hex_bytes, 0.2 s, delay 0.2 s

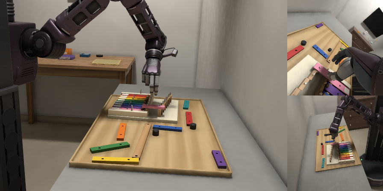R 50 284 1076, 0 100 0, -13 0 -99, 33, tips 13 16 105, 20 62 105, 6 62 105, -9 34 56, -18 33 50. Base. Camera 401, 1 27 96, 100 -4 0

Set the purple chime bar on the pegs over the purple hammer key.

7F77E37F97F78018009678008008008008008008008008008008008008008008007917DE78F
